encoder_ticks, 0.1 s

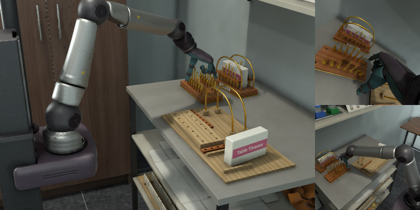R joints -33 27 -16 81 -16 40 41, 633 181 99, 1 2 -100, 98 -17 1, 72, tips 15 -12 123, 16 106 124, 6 44 75, -10 40 66, -21 39 59. Torso joints 503. Base. Camera -50 -1225 668, 30 86 -41, 94 -33 0
1674,2356,1869,2973,1863,2504,2511,72,15,-12,123,16,106,124,6,44,75,-10,40,66,-21,39,59,503,0,0,2048

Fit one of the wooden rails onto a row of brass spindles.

1683,2346,1872,2981,1867,2509,2498,72,15,-12,123,16,105,124,7,44,74,-10,40,66,-22,40,59,503,0,0,2048
